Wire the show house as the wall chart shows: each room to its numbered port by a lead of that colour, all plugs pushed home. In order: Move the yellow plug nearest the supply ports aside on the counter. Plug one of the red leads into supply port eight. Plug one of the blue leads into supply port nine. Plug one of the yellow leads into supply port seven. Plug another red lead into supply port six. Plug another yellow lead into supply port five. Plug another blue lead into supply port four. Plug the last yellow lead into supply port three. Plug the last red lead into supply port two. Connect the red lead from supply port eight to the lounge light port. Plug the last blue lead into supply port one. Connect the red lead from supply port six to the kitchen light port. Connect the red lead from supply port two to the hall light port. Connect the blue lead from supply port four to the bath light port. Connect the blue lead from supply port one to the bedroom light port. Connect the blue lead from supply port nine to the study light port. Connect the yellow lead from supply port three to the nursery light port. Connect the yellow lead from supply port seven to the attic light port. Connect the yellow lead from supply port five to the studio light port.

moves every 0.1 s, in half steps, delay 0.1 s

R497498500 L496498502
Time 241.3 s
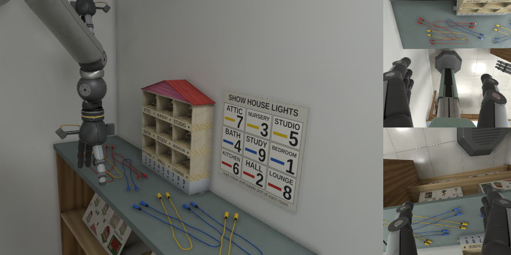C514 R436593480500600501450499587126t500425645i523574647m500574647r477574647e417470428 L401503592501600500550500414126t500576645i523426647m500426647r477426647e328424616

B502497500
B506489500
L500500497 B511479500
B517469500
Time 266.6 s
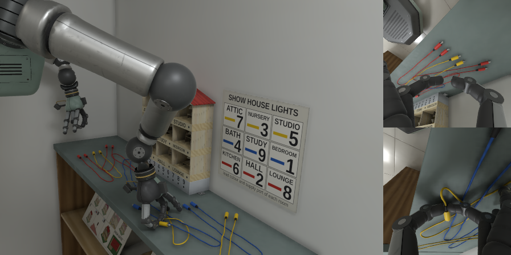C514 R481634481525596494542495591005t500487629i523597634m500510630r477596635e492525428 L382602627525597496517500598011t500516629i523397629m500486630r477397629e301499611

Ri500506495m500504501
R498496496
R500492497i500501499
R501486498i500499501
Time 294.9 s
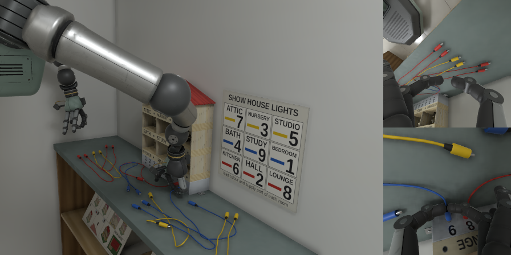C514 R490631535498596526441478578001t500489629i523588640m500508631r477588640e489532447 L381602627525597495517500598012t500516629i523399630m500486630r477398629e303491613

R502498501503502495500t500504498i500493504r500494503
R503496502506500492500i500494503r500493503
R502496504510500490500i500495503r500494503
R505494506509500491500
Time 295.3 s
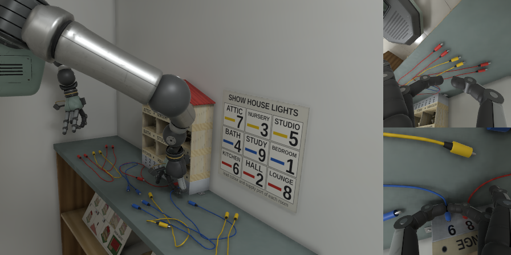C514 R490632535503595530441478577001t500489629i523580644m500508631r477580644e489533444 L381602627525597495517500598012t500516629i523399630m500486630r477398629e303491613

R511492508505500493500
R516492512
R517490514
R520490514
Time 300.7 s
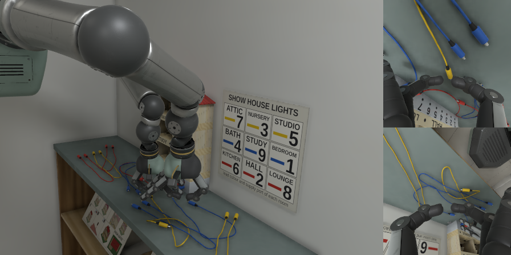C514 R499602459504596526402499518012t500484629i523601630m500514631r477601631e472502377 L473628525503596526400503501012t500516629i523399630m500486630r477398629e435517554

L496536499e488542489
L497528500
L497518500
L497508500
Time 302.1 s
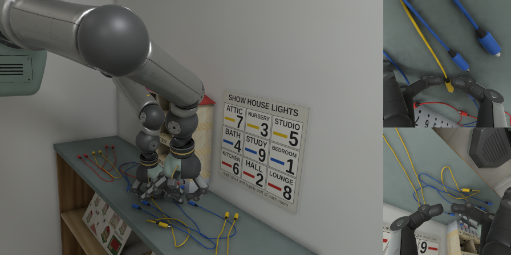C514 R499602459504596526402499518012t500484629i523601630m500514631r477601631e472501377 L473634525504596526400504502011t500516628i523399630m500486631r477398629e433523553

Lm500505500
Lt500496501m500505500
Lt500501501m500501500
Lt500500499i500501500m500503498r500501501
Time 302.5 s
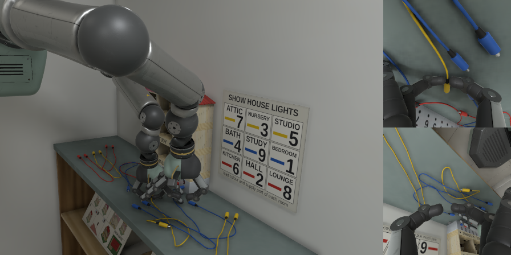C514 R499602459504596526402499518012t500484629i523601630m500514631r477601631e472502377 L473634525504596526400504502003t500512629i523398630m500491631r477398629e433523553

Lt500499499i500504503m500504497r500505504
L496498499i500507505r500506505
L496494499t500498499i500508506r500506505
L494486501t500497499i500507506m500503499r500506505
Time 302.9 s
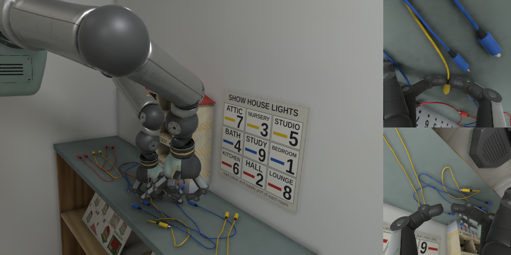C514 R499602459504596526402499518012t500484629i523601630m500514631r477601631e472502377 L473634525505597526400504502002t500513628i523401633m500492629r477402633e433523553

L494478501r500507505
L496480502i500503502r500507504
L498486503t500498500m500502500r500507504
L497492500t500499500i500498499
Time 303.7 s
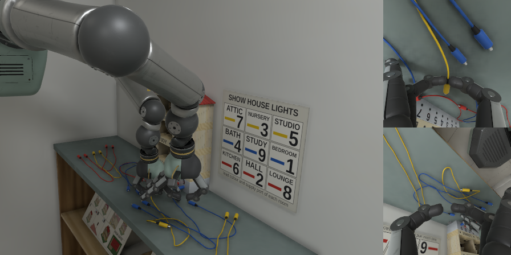C514 R499602459504596526402499518012t500484629i523601630m500514631r477601631e472501377 L473630524503596526400503502002t500512629i523410639m500492631r477411639e433521554

L494492498507500500500
L491482496516500499500
L490468497527506497500
L491460506532514493500
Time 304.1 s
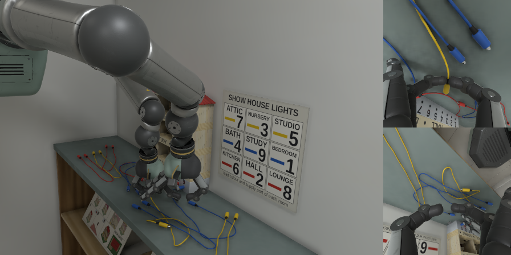C514 R499602459504596526402499518012t500484629i523601630m500514631r477601631e472501377 L472627524504594534400503502002t500512629i523410639m500492631r477411639e435520547

L493466520524530490500i500494496r500499499
L496476537514548488500
L496488551499562487500e501454589
L497498559488570489500e483456630
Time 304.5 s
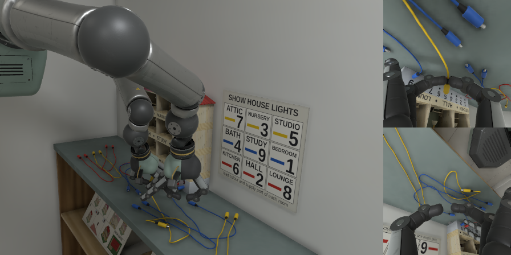C514 R499602459504596526402499518012t500484629i523601630m500514631r477601631e472502377 L472621529523587543406509532002t500512629i523407637m500492631r477410638e435513556

L497502559484570491500e462464650
L501504554485566494500e451462642
L505516545486554495500e444484617
L510530534488540496500e445512588
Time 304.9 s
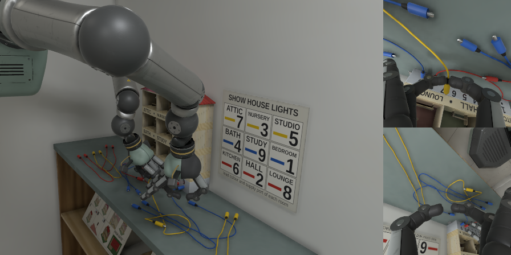C514 R499602459504596526402499518012t500484629i523601630m500514631r477601631e472501377 L472622542543589517433518572002t500512629i523405636m500492631r477410638e426506585

L516538526488526504500i500499499r500500501e455532556
L521538522487516511500r500501501e466536535
L522528518482510522500i500499499e474532523
L518512516479508529500r500502501e480528515
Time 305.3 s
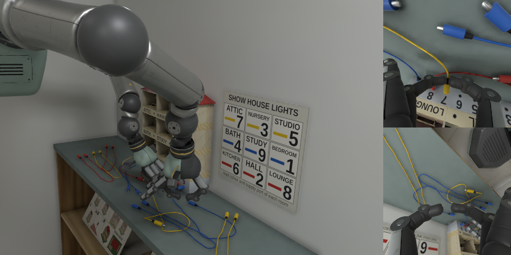C514 R499602459504596526402499518012t500484629i523601630m500514631r477601631e472501377 L476631547539592502446522581002t500512629i523407637m500492631r477410639e418513593

L512502514483508524500e488520506
L507500507487506518500e501506496
Lr500499499e505500493
hold
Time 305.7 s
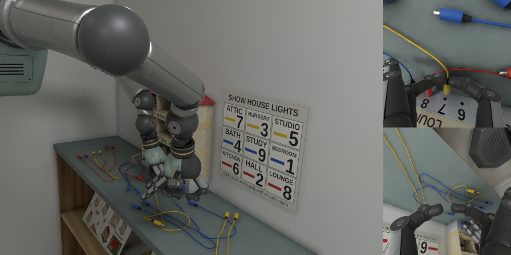C514 R499602459504596526402499518012t500484629i523601630m500514631r477601631e472501377 L479632549523597489446522581002t500512629i523408638m500492631r477411639e417515594

hold
hold
L499496502
L499494502
L500492503
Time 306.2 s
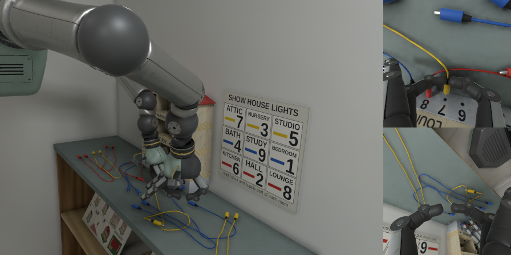C514 R499602459504596526402499518012t500484629i523601630m500514631r477601631e472501377 L479631549523597489446522581002t500512629i523408638m500492631r477410638e417515594

L502490504
L504494505
L505498506
L505500506
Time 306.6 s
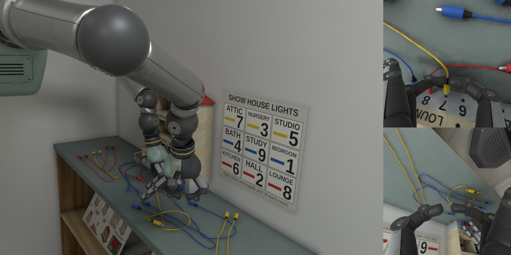C514 R499602459504596526402499518012t500484629i523601630m500514631r477601631e472501377 L480630549523597489446522581002t500512629i523408638m500492631r477410638e417514594

L505500506
L505500503
L502500501
hold
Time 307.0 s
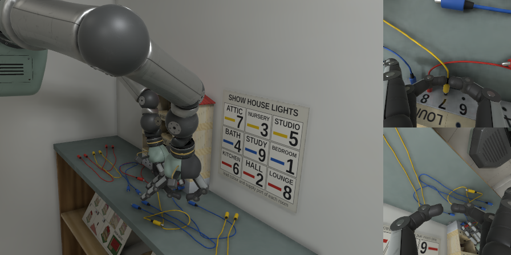C514 R499602459504596526402499518012t500484629i523601630m500514631r477601631e472501377 L481631550523597489446522581001t500512629i523408638m500492631r477410638e418514593

hold
L500500503
hold
L500498503
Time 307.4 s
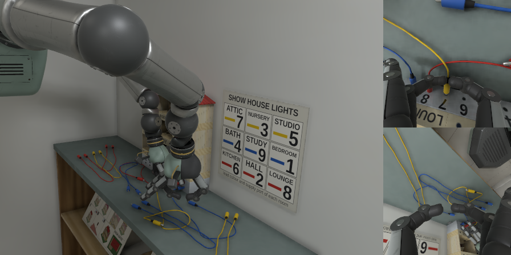C514 R499602459504596526402499518012t500484629i523601630m500514631r477601631e472501377 L481631550523597489446522581001t500512629i523408638m500492631r477410638e418515593

L500498503501500496500t500497499m500503499
L502496504504500491500t500497498i500497498m500504498r500501501
L504494505508500489500i500498499r500503502
L507492507508500489500t500496498i500500499m500505498r500504503
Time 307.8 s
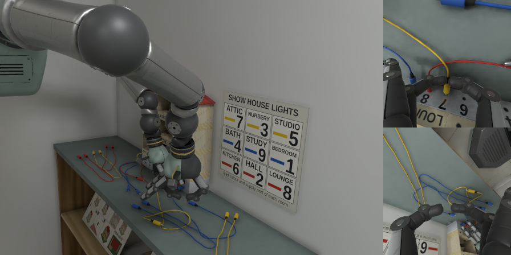C514 R499602459504596526402499518012t500484629i523601630m500514631r477601631e472501377 L482631551527596491447522582001t500512629i523407637m500492631r477410639e417515594

L512492511504500491500i500502501m500506497r500506503
L515492513502500494500i500505503r500507504
L517492514502500497500t500496497i500507504r500507504
L517492514i500507504r500505503
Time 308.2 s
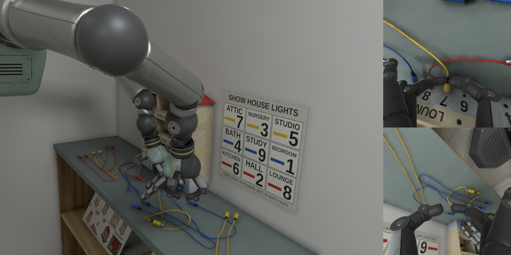C514 R499602459504596526402499518012t500484629i523601630m500514631r477601631e472501377 L482631551531595494448522582001t500512629i523410639m500492631r477417643e417515595

L515494513i500507504
Li500507503r500502501
hold
Li500504502
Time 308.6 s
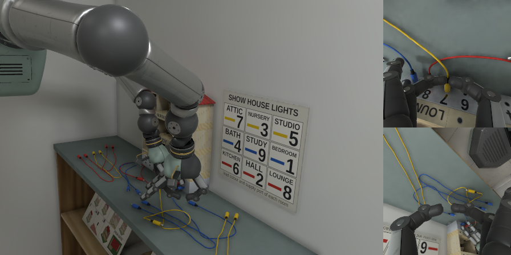C514 R499602459504596526402499518012t500484629i523601630m500514631r477601631e472501377 L483630551531595494448522583001t500512629i523419644m500492631r477421645e417515594

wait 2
L509494509
L504496505
L499496502500500500500e504494498
L496498499t500496498m500506496e504494498
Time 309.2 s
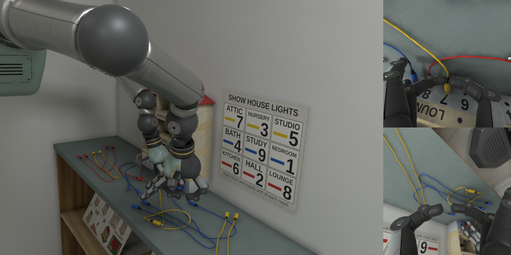C514 R499602459504596526402499518012t500484629i523601630m500514631r477601631e472502377 L483630551531595494448522582001t500512629i523421645m500492631r477421645e417514594

L494498498t500498498i500494497m500503497r500494497
Lt500501500i500486492m500498499r500486492
L490494497t500504500i500481488m500494500r500478485
L488492496i500484489m500493500r500482487
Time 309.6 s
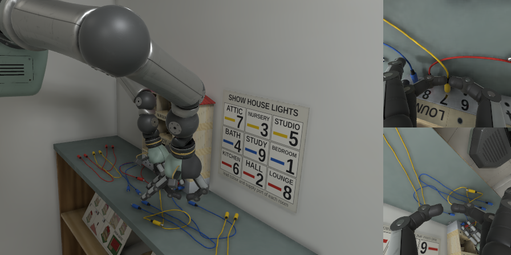C514 R499602459504596526402499518012t500484629i523601630m500514631r477601631e472502377 L483630551531595494448522583002t500512629i523413640m500492630r477413640e417514595

L487486494i500488491
L481482492m500498500r500495496
L475478494500496500500
L464476502500492500500
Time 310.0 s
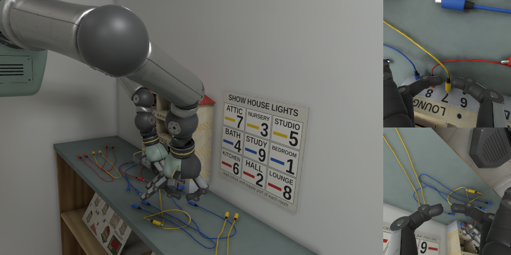C514 R499602459504596526402499518012t500484629i523601630m500514631r477601631e472502377 L479627550531595494448522582011t500515629i523398630m500486630r477398629e416512597

L444472519502482501500
L426472538503470502500e467478540
L410476558505458503500e456482545
L397484572504450505500e444492548
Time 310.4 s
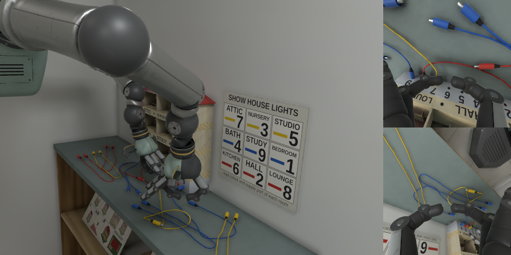C514 R499602459504596526402499518012t500484629i523601630m500514631r477601631e472501377 L466622555531595501434520572011t500516629i523397629m500486630r477397629e407508606

L393492578504448505500e439494548
L395498582505448506500
L397500584505446506500
L398500582505446506500e436498535
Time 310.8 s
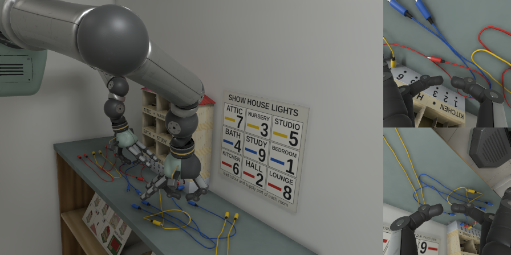C514 R499602459504596526402499518012t500484629i523601630m500514631r477601631e472501377 L443620573524596515410516541011t500516629i523397629m500486630r477397629e392508616

L398500585504446508500e431494535
L400500586503446507500e426490531
L401500584501448508500
L404498584501448508500e403504527
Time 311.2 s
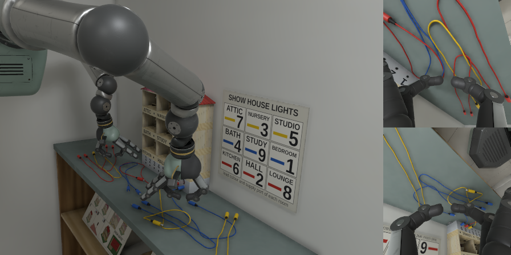C514 R499602459504596526402499518012t500484629i523601630m500514631r477601631e472501377 L421620591511596524401511501011t500516629i523397629m500486630r477397629e375506623

L403502585501448508500e399504522
L403506585500450507500e409494511
L413508578501452506500e424490507
L424512566501458506500e439494503
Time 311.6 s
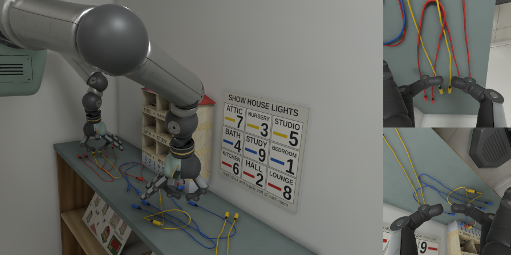C514 R499602459504596526402499518012t500484629i523601630m500514631r477601631e472501377 L399621610496597525407506463011t500516629i523397629m500486630r477397629e354505627

L445512547499472504500e458498500
L468506528499484502500e477498498
L486502512500492500500
hold
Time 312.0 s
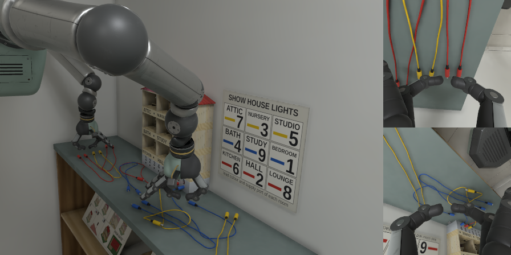C514 R499602459504596526402499518012t500484629i523601630m500514631r477601631e472501377 L389623619489597523416504446011t500516629i523397629m500486630r477397629e347504627

hold
hold
hold
hold
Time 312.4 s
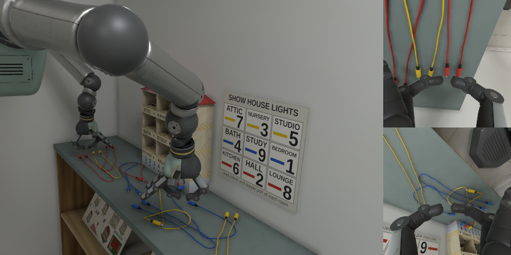C514 R499602459504596526402499518012t500484629i523601630m500514631r477601631e472502377 L389623619489597524416504445011t500516629i523397629m500486630r477397629e347504627

L500498497
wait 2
L498500499
hold
L498500499
L500504500500496500500
